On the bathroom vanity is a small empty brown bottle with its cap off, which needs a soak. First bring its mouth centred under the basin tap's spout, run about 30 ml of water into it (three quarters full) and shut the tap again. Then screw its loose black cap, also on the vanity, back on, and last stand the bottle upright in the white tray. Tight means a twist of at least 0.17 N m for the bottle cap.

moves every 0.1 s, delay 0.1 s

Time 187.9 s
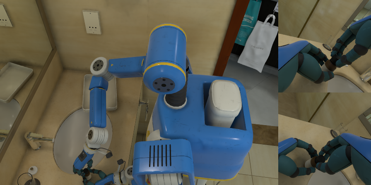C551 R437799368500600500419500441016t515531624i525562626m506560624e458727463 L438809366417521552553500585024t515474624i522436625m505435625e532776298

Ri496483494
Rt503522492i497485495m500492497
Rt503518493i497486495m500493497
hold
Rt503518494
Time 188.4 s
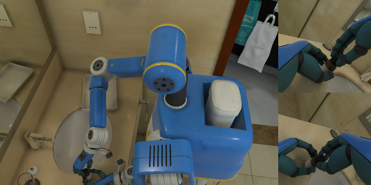C551 R437799368500600500419500441014t514532624i525562626m506560624e458727463 L438809366417521552553500585024t515475624i522436625m505435625e532776298

hold
hold
hold
hold
hold
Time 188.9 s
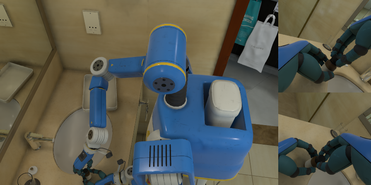C551 R437799368500600500419500441014t514532624i524562626m506560624e458727463 L438809366417521552553500585024t515475624i522436625m505435625e532776298

hold
hold
hold
hold
R501498500500510500500
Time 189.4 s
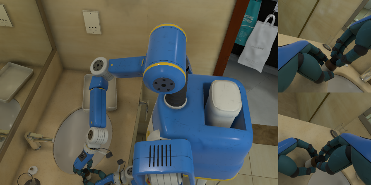C551 R437799368500600500419500441014t514532624i524562626m506560624e458727463 L438809366417521552553500585024t515475624i522436625m505435625e532776298

R501498500500519500500e501512490
R502499499500524500500
R501499499500524500500t506519493
R501498499500524500500t507521493m500492497
R501498500500522500500t509524491i497485495m500491496e502512482
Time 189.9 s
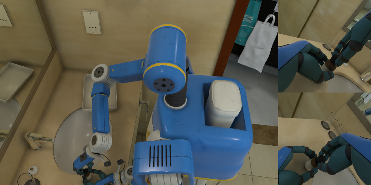C551 R437799367500600500404500473014t511532624i524561625m506560624e459733458 L438809366417521552553500585024t515474624i522435625m505434625e532776297

R502499500500515500500t510526490i497484494m500489495
R501499500t511527489i496484494
Rt512526490
hold
Rt513525490i497485494
